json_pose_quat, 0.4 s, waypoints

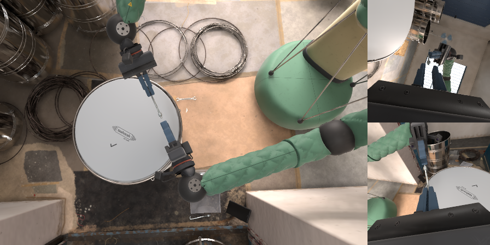R 734 -460 747, 33 78 -53, 92 -39 0, 2. L 783 -342 755, -38 -91 -16, 1 -17 99, 18. Camera 827 -228 1534, -12 -10 -99, -68 74 1
{"right": {"position": [0.734, -0.460, 0.747], "rotation": [0.268, -0.728, -0.485, -0.404], "gripper": 0.002}, "left": {"position": [0.783, -0.342, 0.755], "rotation": [0.632, 0.750, -0.124, -0.152], "gripper": 0.018}}

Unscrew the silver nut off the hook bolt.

{"right": {"position": [0.735, -0.460, 0.747], "gripper": 0.000}, "left": {"position": [0.770, -0.375, 0.751], "rotation": [0.634, 0.748, -0.150, -0.128]}}
